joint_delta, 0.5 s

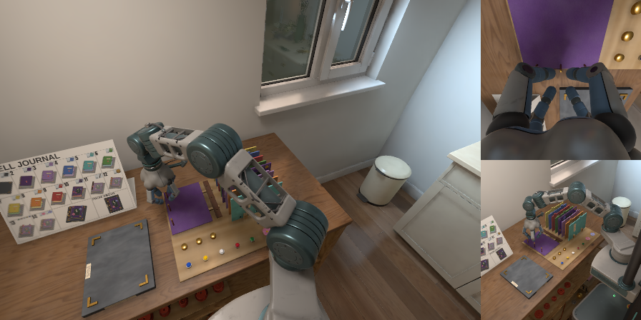R joints 25 -63 49 67 0 65 -100, 600 234 125, 0 0 -100, -75 67 0, 35, tips 0 -27 157, 27 0 157, 0 27 157, -27 0 157. Torso joints 578. Base. Camera 18 135 795, 69 -24 -69, -33 -94 0

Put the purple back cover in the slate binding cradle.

R504495519510502468500500t500500500i500500500m500500500r500500500 B500500500
